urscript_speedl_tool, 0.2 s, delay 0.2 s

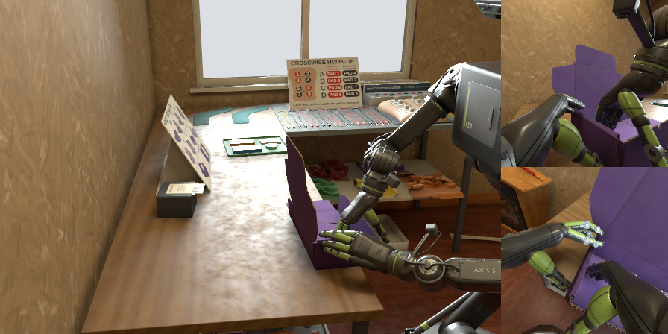R 282 645 1107, 25 95 -18, -97 23 -12, 96, tips 15 -12 123, 21 106 124, 4 106 125, -13 107 122, -28 104 102. L 233 623 1068, -35 50 79, 81 59 -2, 96, tips 16 13 123, 21 -101 126, 4 -123 122, -13 -107 122, -28 -104 102. Base. Camera 1447, -1 36 93, 100 2 0

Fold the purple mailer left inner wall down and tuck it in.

speedl(in_tool([0.009, -0.003, 0.007, 0.00, 0.00, 0.00]), a=5) # right
rq_move(0) # right
set_thumb([0.000, 0.000, 0.000]) # right
set_index([0.000, -0.006, -0.002]) # right
set_middle([0.000, 0.000, 0.000]) # right
set_ring([0.000, 0.000, 0.000]) # right
set_little([0.000, 0.000, 0.000]) # right
speedl(in_tool([-0.006, 0.002, 0.002, -0.08, 0.04, -0.12]), a=5) # left
rq_move(0) # left
set_thumb([0.000, 0.000, 0.000]) # left
set_index([0.000, 0.000, 0.000]) # left
set_middle([0.000, 0.000, 0.000]) # left
set_ring([0.000, 0.000, 0.000]) # left
set_little([0.000, 0.000, 0.000]) # left
set_base([0.000, 0.000, 0.00])
